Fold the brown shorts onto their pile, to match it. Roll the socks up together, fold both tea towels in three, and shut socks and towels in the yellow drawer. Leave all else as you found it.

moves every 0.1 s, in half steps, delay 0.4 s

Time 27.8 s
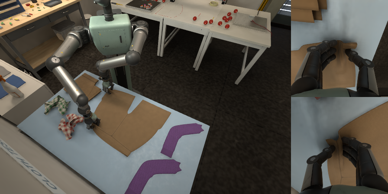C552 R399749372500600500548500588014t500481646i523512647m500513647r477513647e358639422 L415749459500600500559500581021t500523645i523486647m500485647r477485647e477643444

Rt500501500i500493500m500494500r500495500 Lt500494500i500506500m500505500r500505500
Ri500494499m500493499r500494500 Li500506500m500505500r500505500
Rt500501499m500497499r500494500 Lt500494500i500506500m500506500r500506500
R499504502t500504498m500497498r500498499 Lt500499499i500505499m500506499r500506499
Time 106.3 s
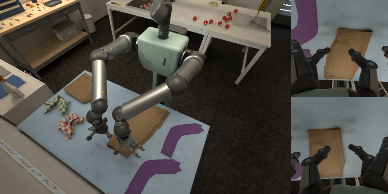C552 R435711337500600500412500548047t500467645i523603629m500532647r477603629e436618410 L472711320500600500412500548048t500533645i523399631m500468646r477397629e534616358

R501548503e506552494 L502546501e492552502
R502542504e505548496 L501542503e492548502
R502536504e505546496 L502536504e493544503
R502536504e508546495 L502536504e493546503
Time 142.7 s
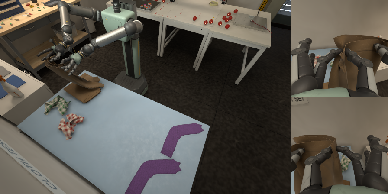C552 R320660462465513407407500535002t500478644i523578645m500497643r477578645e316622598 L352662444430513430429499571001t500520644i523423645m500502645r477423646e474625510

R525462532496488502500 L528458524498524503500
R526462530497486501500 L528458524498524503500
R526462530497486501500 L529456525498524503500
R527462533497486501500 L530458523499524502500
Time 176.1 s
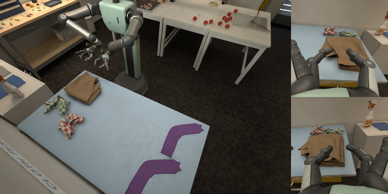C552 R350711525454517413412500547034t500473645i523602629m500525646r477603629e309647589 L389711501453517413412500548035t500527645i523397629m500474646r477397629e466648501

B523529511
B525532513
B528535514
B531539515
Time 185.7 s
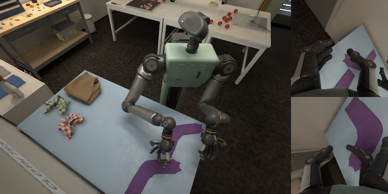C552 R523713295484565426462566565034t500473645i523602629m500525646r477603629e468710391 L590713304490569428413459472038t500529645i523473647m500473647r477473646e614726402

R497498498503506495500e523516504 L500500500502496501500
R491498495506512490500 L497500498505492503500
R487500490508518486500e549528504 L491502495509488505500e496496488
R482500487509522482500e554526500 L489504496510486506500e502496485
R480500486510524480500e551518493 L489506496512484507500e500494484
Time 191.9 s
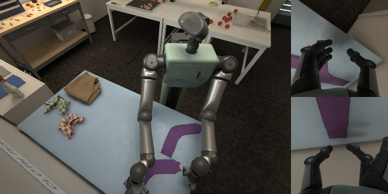C552 R483730262485595473585498447034t500473645i523602629m500525646r477603629e498696362 L564737277499599486502486401038t500529645i523473646m500473647r477473646e600694361

L500498504
hold
hold
hold
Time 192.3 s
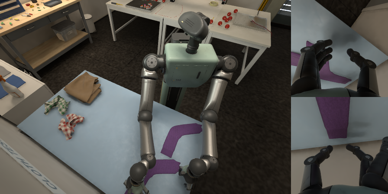C552 R483729262485595473585498447034t500473645i523602629m500525646r477603629e499696361 L560739278495599489501489401038t500529645i523473646m500473647r477473646e600690359

hold
hold
L504496505
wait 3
Le507484485
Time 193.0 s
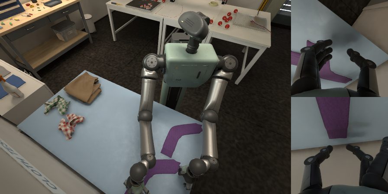C552 R483730262485595473585498447034t500473645i523602629m500525646r477603629e499696361 L560739278494599489501489401038t500529645i523473647m500473647r477473646e600690359

Le513470475
Le517460468
Le518454466
Le520452467
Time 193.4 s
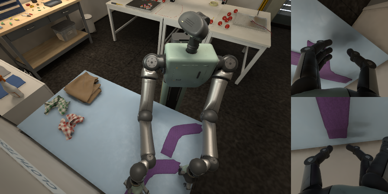C552 R483729262485595473585498447034t500473645i523602629m500525646r477603629e499696361 L560739278495599489501489401038t500529645i523473647m500473647r477473646e600689358

R501496503 Le518452471
Le515452474
Le513456478
Le510458480
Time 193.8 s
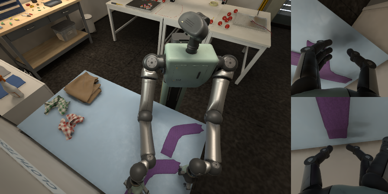C552 R483729262485595473585498447034t500473645i523602629m500525646r477603629e498696361 L560739278495599489501489401038t500529645i523473646m500473647r477473646e603681352

L505498503e505462484
Le501460487
Le500462488
Le496466491
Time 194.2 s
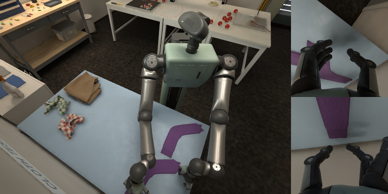C552 R483730262485595473585498447034t500473645i523602629m500525646r477603629e498696361 L560739278494599489501489401038t500529645i523473646m500473647r477473646e606673348

L502496504e495468492
Le492466493
hold
Le493474496
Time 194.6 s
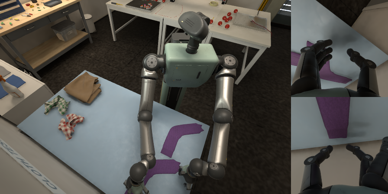C552 R483729262485595473585498447034t500473645i523602629m500525646r477603629e498696361 L560739278494599489500489401038t500529645i523473646m500473647r477473646e607666345

hold
L503494502e492474498
Le492472498
Le497468498
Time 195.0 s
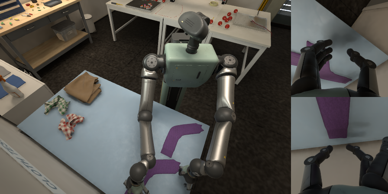C552 R483730262485595473585498447034t500473645i523602629m500525646r477603629e499696361 L560739278494599489500489401038t500529645i523473646m500473647r477473646e607661344

hold
Le494474499
L504498505
Le495484501
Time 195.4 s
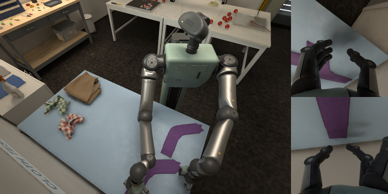C552 R482729262485595473585498447034t500473645i523602629m500525646r477603629e498696361 L560738278494599489500489401038t500529645i523473646m500473647r477473646e608655343

hold
hold
hold
hold
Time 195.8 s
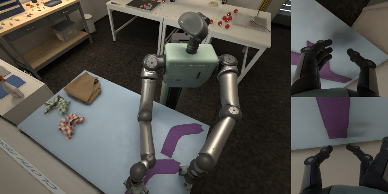C552 R482729262485595473585498447034t500473645i523602629m500525646r477603629e498696361 L560738278494599490501490401038t500529645i523473646m500473647r477473646e608651342

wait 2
R502496501
R501496498e502496497
R500496496e499498497
R500496496e499498497
R500496496501500498500e498496496
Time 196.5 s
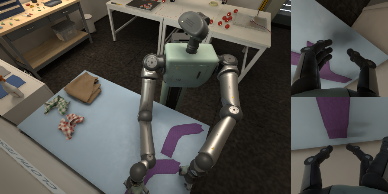C552 R483729262485595473585498447034t500473645i523602629m500525646r477603629e499695361 L560738278494599490500490401038t500529645i523473646m500473647r477473646e608651342

R500496496e497496498
R502496497e497496498
R504496498500500500500e494496499
Re494498499
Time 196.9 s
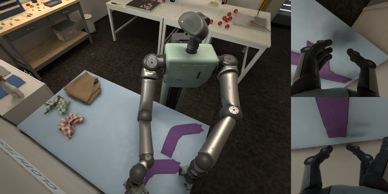C552 R482729260486595474585498447034t500473645i523602629m500525646r477603629e498696361 L560738278494599490500490401038t500529645i523473646m500473647r477473646e608651342

hold
R501498505
R503498507e492494498
R504500509e488494497
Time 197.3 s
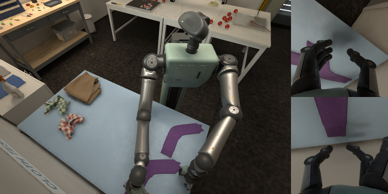C552 R483729259486596474584498446034t500473645i523602629m500525646r477603629e496696362 L560739278494599490500490401038t500529645i523473646m500473647r477473646e608651342

R500498512e490494497
R500498512497500501500e492494498
R501498510
R502500508
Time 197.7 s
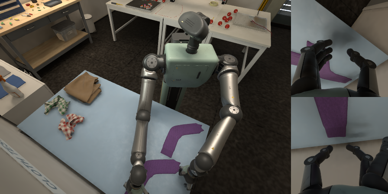C552 R483729260485595474585498447034t500473645i523602629m500525646r477603629e495696362 L560738278494599490500490401038t500529645i523473646m500473647r477473646e608651342

R503498507
hold
hold
R501498503e495488492
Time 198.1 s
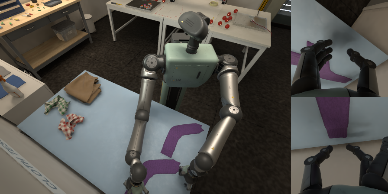C552 R483730262485595473584498446034t500473645i523602629m500525646r477603629e494697363 L560738278494599490500490401038t500529645i523473646m500473647r477473646e608651342

Re491484488
Re489478484
Re487474483
Re484470484
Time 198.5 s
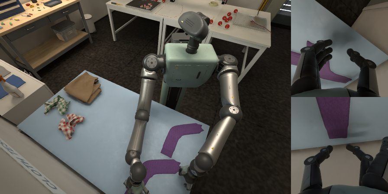C552 R483730262485595473585498447034t500473645i523602629m500525646r477603629e494697363 L560738278494599490500490401038t500529645i523473646m500473647r477473646e608651342

Re481466481
Re479462480
R501496503e476460481
Re474458482
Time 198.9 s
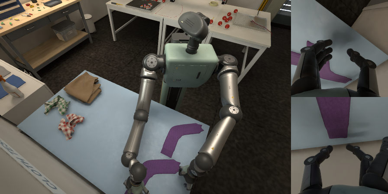C552 R483730262485595473585498447034t500473645i523602629m500525646r477603629e492693360 L560738278494599490500490401038t500529645i523473646m500473647r477473646e608651342

Re473456483
Re472456485
Re473456486
Re475458487
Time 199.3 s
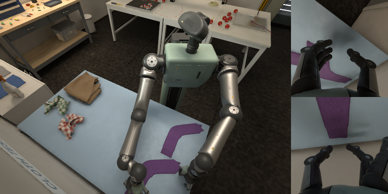C552 R483730262485595473585498447034t500473645i523602629m500525646r477603629e488686357 L560738278494599490500490401038t500529645i523473646m500473647r477473646e608651342

Re478460489
R501498505e480460490
Re482460491
Re486462492
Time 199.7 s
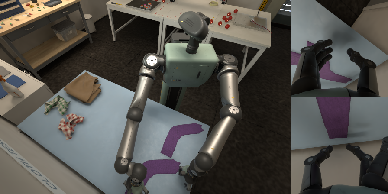C552 R483730262485595473585498447034t500473645i523602629m500525646r477603629e482677354 L560739278494599490500490401038t500529645i523473646m500473647r477473646e608651342

Re489460491
Re491464492
Re492464493
Re495464492
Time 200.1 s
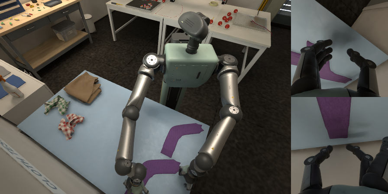C552 R483730262485595473585498447034t500473645i523602629m500525646r477603629e477670353 L560738278494599490500490401038t500529645i523473646m500473647r477473646e608651342

R501496503e498462492
Re500464493
Re502464492
Re504468493
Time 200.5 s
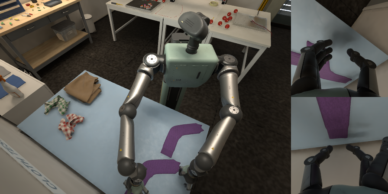C552 R483730262485595473585498447034t500473645i523602629m500525646r477603629e474662352 L560739278494599490500490401038t500529645i523473646m500473647r477473646e608651342

hold
R501498505
hold
R502498504
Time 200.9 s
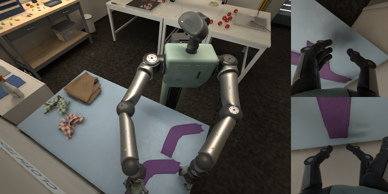C552 R483730262485595473585498447034t500473645i523602629m500525646r477603629e473655352 L560738278494599490500490401038t500529645i523473646m500473647r477473646e608651342

hold
L500498507
R502500504 L494498517501500498500e487492502
R501506503 L485500528e487492502
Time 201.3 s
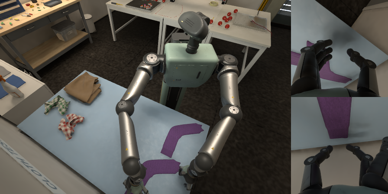C552 R482730262486595473585498447034t500473645i523602629m500525646r477603629e472654352 L560738278494599490500490401038t500529645i523473646m500473647r477473646e608651342

R499512502 L476500537504500498500e479492504
R499518502 L471506544505498499500e476492504
R497526501 L473508542505498496500e470496508
R498524499 L475506538505500496500e466496510
R499530502500502500500 L477512538507500497500
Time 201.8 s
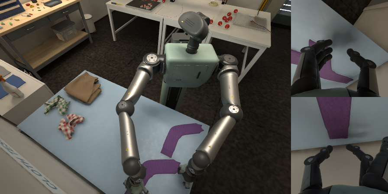C552 R482731262486595473585498447034t500473645i523602629m500525646r477603629e473655352 L557738282495599491500491400038t500529645i523473646m500473647r477473646e607648342

R499530497 L478512533505500499500
R498536496 L481520531507500497500
R498536496 L485524526507500497500
R498532499 L488520521
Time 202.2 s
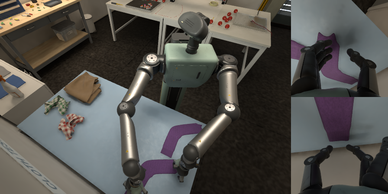C552 R481737261486595473585498447034t500473645i523602629m500525646r477603629e474658351 L551741290498600494501495400038t500529645i523473646m500473647r477473646e602648344

R500520500499500502500 L494514513501500498500
L500506507
R502500504
L504498505
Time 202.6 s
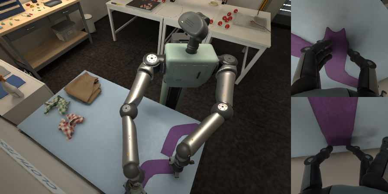C552 R481745260485595473584498446034t500473645i523602629m500525646r477603629e478661350 L546746295500600499501499400038t500529645i523473646m500473647r477473646e596651346

hold
hold
hold
hold
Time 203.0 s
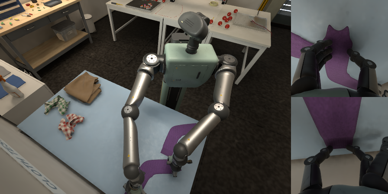C552 R480747259485595473584498446034t500473645i523602629m500525646r477603629e479662350 L546747296500600499501499400038t500529645i523473646m500473647r477473646e595652347

R503496507 L504498505
hold
R501496505 L504498505
hold
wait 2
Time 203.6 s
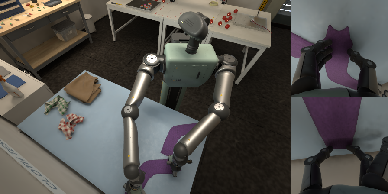C552 R481747260485595473584498446034t500473645i523602629m500525646r477603629e479662350 L546747296500600499501499400038t500529645i523473646m500473647r477473646e595652346

R502498504 L502500504
R502500504 L502502504
R501502503 L504504505
R501504503 L504504505
R501504503 L504504505
R503502502 L502504504
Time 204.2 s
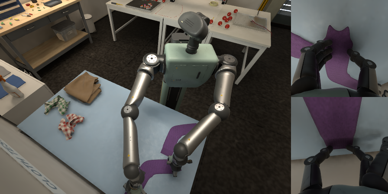C552 R481747260485595473584498446034t500473645i523602629m500525646r477603629e479662350 L546748296500600499501499400038t500529645i523473646m500473647r477473646e595652347

R502500501 L502504504
R501502503 L504504505
R501502503 L504504505
R502502504 Lm500499500
